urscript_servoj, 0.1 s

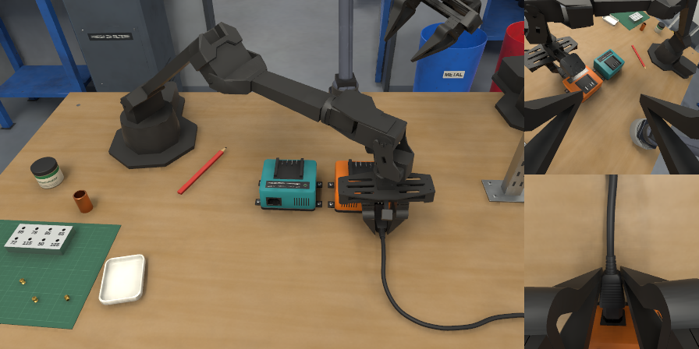R joints 54 52 44 1 81 -120, 398 2 27, 1 5 -100, -10 -99 -5, 20. L joints 73 -13 107 -2 43 -160, 186 61 264, 21 -65 -73, -84 -51 21, 66. Camera 897 -180 617, -74 -3 -67, 2 100 -7
servoj([0.9423, 0.9111, 0.7746, 0.0213, 1.4119, -2.1011]) # right
rq_move(177) # right
servoj([1.2816, -0.2309, 1.8726, -0.0297, 0.7472, -2.7905]) # left
rq_move(0) # left

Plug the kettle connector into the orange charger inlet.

servoj([0.9431, 0.9070, 0.7841, 0.0212, 1.4113, -2.1001]) # right
rq_move(216) # right
